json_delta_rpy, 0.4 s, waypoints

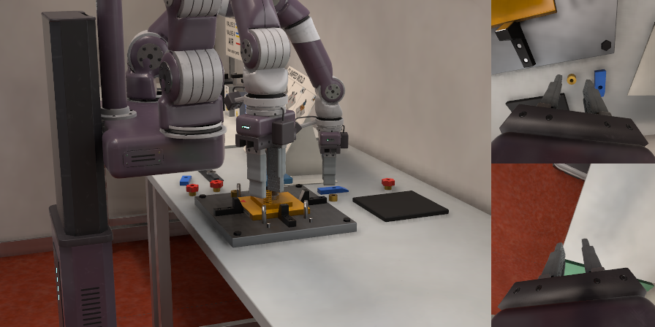R 109 -475 231, 0 -1 -100, 87 49 0, 34. L 477 89 59, 0 0 -100, 36 93 0, 42. Base. Camera -306 -1620 592, 30 92 -26, 95 -32 -1

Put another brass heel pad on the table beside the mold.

{"right": {"position": {"x": -0.2, "y": -0.1, "z": -0.1}}, "left": {"position": {"x": 8.9, "y": -3.9, "z": -20.7}, "rotation": {"roll": 0.0, "pitch": -0.1, "yaw": -0.2}}, "base": {"forward": 0.1, "left": 0.0, "turn_left": 0.0}}
